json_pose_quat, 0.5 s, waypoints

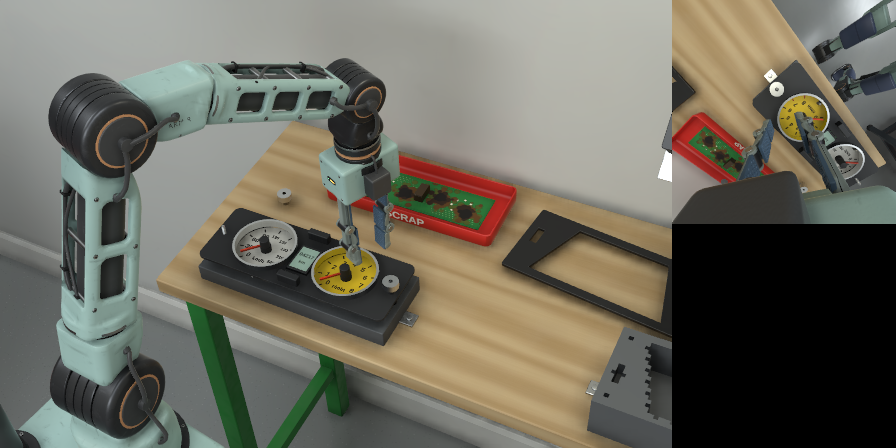R 453 -98 85, 0 0 -100, -95 32 0, 40. Base. Camera -358 -755 1163, 53 47 -70, 59 -80 -9
{"arm": {"position": [0.453, -0.098, 0.085], "rotation": [0.002, 0.585, -0.811, 0.001], "gripper": 0.040}, "base": [0.000, 0.000, 0.000]}

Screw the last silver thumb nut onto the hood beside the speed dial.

{"arm": {"position": [0.515, 0.070, 0.072], "rotation": [0.003, 0.798, -0.602, 0.001]}}
